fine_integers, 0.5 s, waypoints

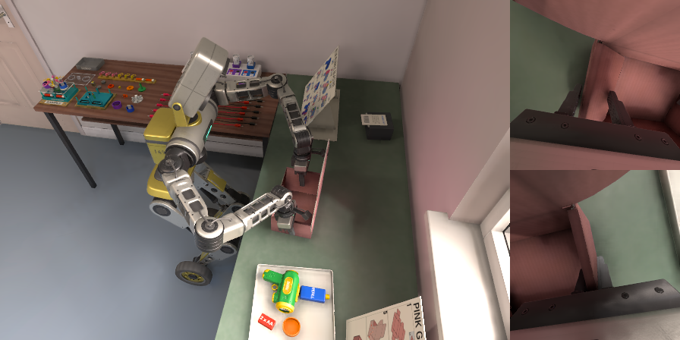R 474 -230 788, 22 -1 -98, -7 -100 0, 10. L 490 6 819, 10 -8 -99, -9 -99 7, 48. Base. Camera 529 -945 1942, -17 64 -75, 98 20 -5
47428,-23014,78806,31150,-1163,3463,952,49006,593,81945,30574,-1257,1519,4791,0,0,0

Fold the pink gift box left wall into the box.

47203,-23473,77392,31181,-1107,3241,748,49423,2478,78977,32044,-1417,3314,2822,4,-2,-2
